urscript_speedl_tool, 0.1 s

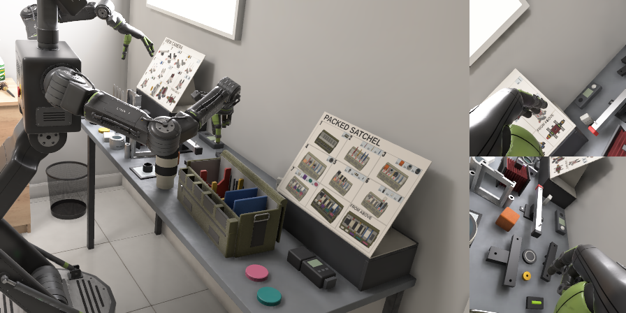R 6 596 1629, 6 100 1, -18 0 98, 47, tips 15 5 124, 15 89 126, 6 44 74, -10 40 66, -22 39 60. L -359 442 2072, 16 99 6, -94 17 -29, 96, tips 15 12 123, 21 -106 124, 4 -106 125, -13 -107 122, -28 -104 102. Base. Camera 814, 5 38 92, 99 -12 0

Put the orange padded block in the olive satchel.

speedl(in_tool([0.000, 0.000, 0.000, 0.00, 0.00, 0.00]), a=5) # right
rq_move(129) # right
set_thumb([0.000, 0.000, 0.000]) # right
set_index([0.000, 0.000, 0.000]) # right
set_middle([0.000, 0.000, 0.000]) # right
set_ring([0.000, 0.000, 0.000]) # right
set_little([0.000, 0.000, 0.000]) # right
speedl(in_tool([0.000, 0.000, 0.000, 0.00, 0.00, 0.00]), a=5) # left
rq_move(0) # left
set_thumb([0.000, 0.000, 0.000]) # left
set_index([0.000, 0.000, 0.000]) # left
set_middle([0.000, 0.000, 0.000]) # left
set_ring([0.000, 0.000, 0.000]) # left
set_little([0.000, 0.000, 0.000]) # left
set_base([-0.069, 0.265, 0.11])
